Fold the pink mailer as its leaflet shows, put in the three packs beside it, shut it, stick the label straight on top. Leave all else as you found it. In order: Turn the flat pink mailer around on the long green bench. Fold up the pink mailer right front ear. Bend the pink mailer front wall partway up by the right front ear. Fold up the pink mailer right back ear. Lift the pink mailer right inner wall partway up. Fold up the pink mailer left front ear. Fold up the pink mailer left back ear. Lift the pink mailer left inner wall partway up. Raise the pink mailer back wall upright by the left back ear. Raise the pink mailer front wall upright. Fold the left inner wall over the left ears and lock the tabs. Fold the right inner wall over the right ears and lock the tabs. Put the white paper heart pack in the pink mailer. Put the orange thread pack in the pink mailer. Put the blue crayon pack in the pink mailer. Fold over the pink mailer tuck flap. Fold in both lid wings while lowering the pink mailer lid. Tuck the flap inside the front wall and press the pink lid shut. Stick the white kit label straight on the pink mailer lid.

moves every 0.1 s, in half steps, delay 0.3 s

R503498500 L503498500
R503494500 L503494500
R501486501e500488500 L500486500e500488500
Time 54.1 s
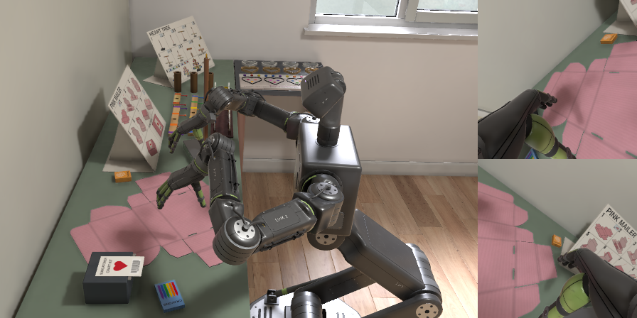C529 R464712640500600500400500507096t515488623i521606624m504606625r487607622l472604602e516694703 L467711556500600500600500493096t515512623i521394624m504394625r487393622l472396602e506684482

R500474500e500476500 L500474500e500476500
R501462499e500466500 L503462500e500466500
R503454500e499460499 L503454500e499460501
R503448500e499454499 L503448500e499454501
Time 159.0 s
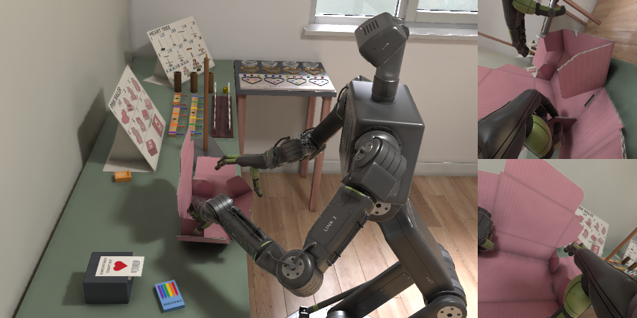C529 R507725604460591502418463544096t515464606i521630607m504631609r487631605l469625583e575713659 L477737561451586512494511401000t517462607i519449608m506454561r490457556l478458551e543699473

R479502501e490498498 L503524497t504477484i505521482
R475484499
R469474502
R466476502499500496500 L503524497
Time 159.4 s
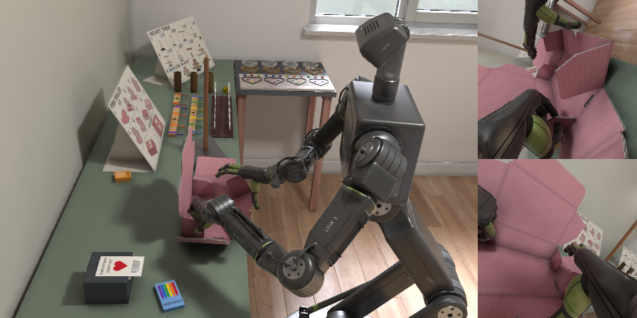C529 R504731604451587506422453541096t514463606i521630607m504631609r487631605l469625583e577714661 L477737561451586512494511401000t517462607i519449608m506454561r490457556l478458551e543700473

R467486500495500489500t502500501
R472498499491500481500
R479508498487500474500
R483512497485502473500t504500500
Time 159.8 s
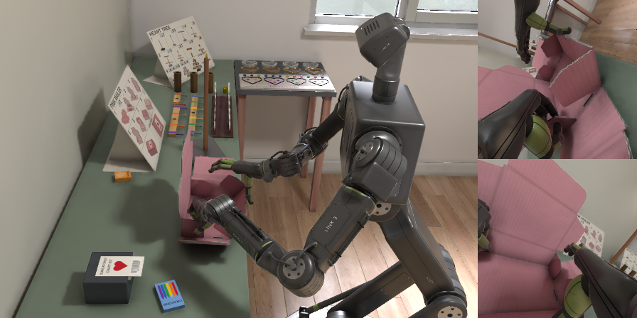C529 R499727605455589504420457542096t513463606i521630607m504631609r487631605l469625583e573712660 L477737561451586512494511401000t517462607i519449609m506454561r490457556l478458551e543699473

R487512495488502478500e482494492
R492508497492500486500
Rt506500500
hold
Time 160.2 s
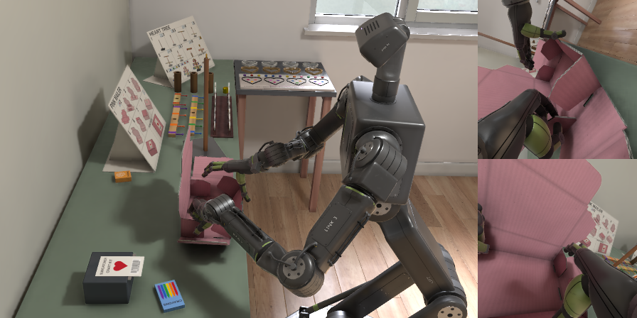C529 R496729604471596495414476545096t512464606i521630607m504631609r487631605l469625583e569711659 L477737561451586512494511401000t517462607i519449609m506454561r490457556l478458551e543699473

R497500497500502500500t506500500
hold
hold
R490504501500498500500
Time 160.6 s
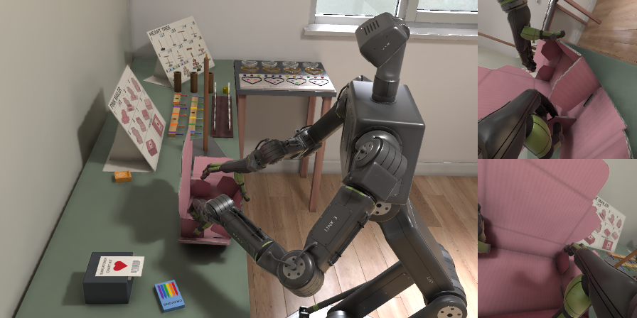C529 R496730604474596493413480545096t515463606i521630607m504631609r487631605l469625583e568711659 L477737561451586512494511401000t517462607i519449609m506454561r490457556l478458551e543699473

R483508502499494496500
R483512502497496491500
R489514500495498489500t503501501
R493512498
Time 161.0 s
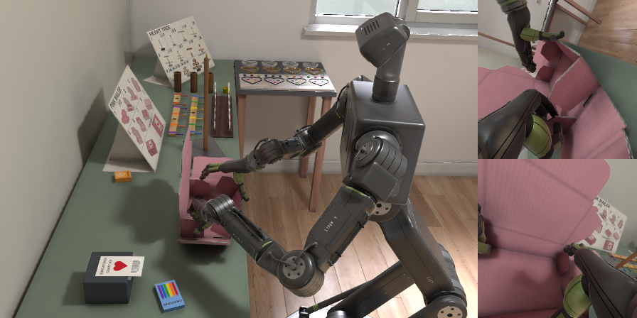C529 R494730604476597492412481543096t516463606i521630607m504631609r487631605l469625583e568710659 L477738560451586512494511401000t516462607i519449609m506454561r490457556l478458551e543699473

hold
hold
Rt504501501
R499504499
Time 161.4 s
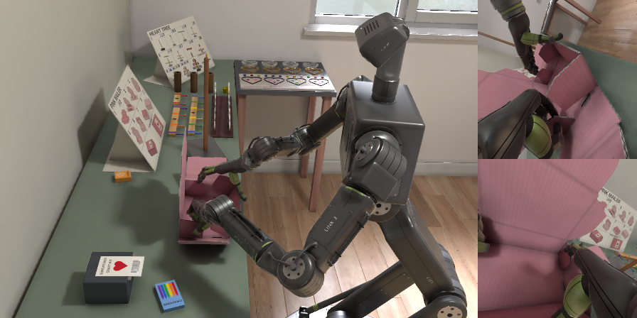C529 R493732604481598489410487542096t515463606i521630607m504631609r487631605l469625583e567709660 L476738560451586512495511401000t516462607i519449609m506454561r490457556l478458551e543699473

R503504497508500503500
R506502497517498506500 L507522502
R506502500527494505500 L506524500
R503504503533492500500
R491502503533494491500t502502501 L506526500
R480500499529500484500
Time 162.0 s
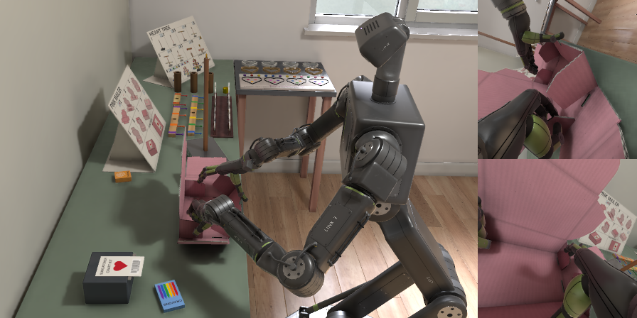C529 R494732604480598496409482539096t516463606i521630607m504631609r487631605l469625583e566709659 L476738560451586512495511401000t516462607i519449609m506454561r490457556l478458551e543699473

R473498498519504482500t500502501 L506526500
R472500493508506485500
R482506495502506487500
R492510497500504492500
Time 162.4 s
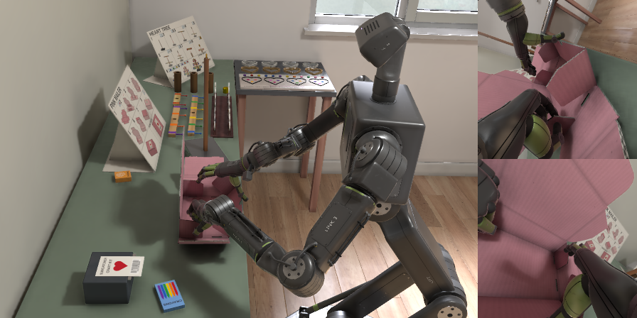C529 R493732605488598517407483532096t516463605i521630607m504631609r487631605l469625583e558707653 L476738560451586512495511401000t516462607i519449609m506454561r490457556l478458551e543699473

R496514498499502493500
R497516500497502494500t506503502
Rt508503503
hold
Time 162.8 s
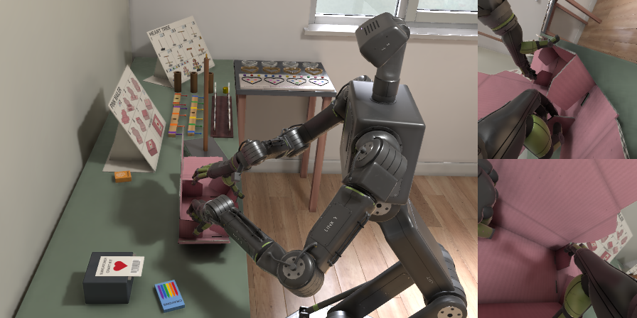C529 R490732605497598518406491534096t512463605i521630607m504631609r487631605l469625583e555706650 L476738560451586512495511401000t516462607i519449609m506454561r490457556l478458551e543699473

R496510498501502501500t509503503
Rt510503503
Rt510504503
R497508500t511504503r500500499e498498504
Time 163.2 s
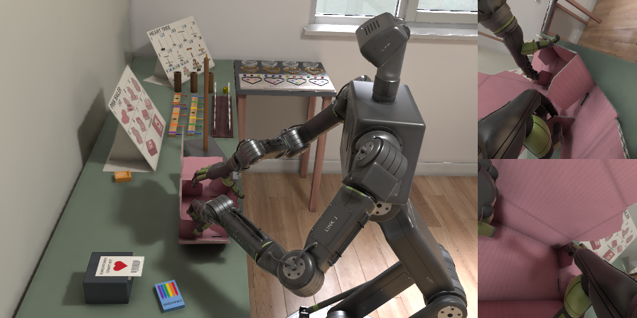C529 R491733605500599516406495534096t512463605i521630607m504631609r487631605l469625583e555706650 L476738560451586512495511401000t516462607i519449609m506454561r490457556l478458551e543699473

R506504500t511504503
R515500502500504506500t512504503
R525500504497502514500
R532500505494502520500
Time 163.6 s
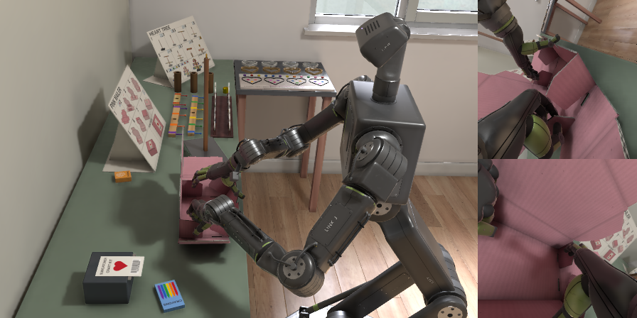C529 R491733605501599516406495533096t513463605i521630607m504631609r487631604l469625583e555706651 L476738560451586512495511401000t516462607i519449609m506454561r490457556l478458551e543700473

R534504507491502525500t504501501
R531508510489502529500t499500500
R524508508488500531500t493498499
R515510505488498531500t492497498
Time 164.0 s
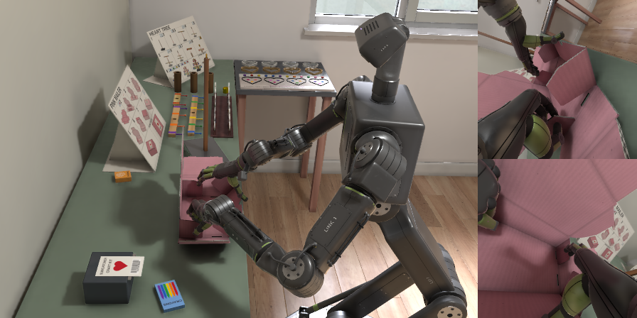C529 R496733606490599513407486534096t523466608i521630607m504631609r487631604l469625583e562709656 L476738560451586512495511401000t516462607i519449609m506454561r490457556l478458551e543700473

R501512504490498531500
R491512503493500525500
R483504499495502510500
R479496498497504497500e479498489
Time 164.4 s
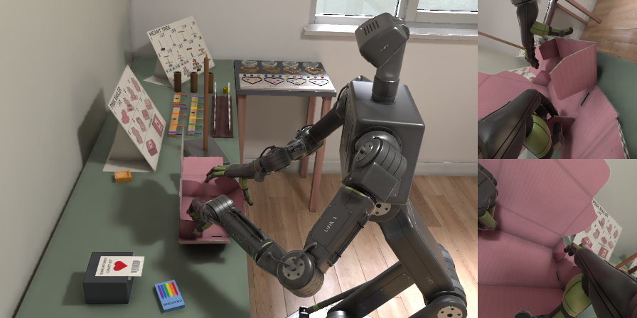C529 R500735607468594504412468535096t517464607i521630607m504631609r487631604l469625583e574711663 L476738560451586512495511401000t516462607i519449609m506454561r490457556l478458551e543700473

R475490496497506491500e469496485
R472490493499504490500
R471492492498502489500t503500501
R472494493496502490500t504500501
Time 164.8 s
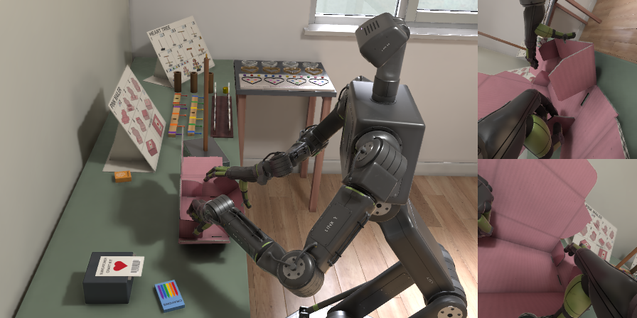C529 R497735606462593502415464538096t513463606i521630607m504631609r487631604l469625583e572711662 L476738560451586512495511401000t516462607i519449609m506454561r490457556l478458551e543700473

R473496492496502490500
R472498491496502490500t505500500
R471500489496502490500t505500500
R475502491496502490500t506500499
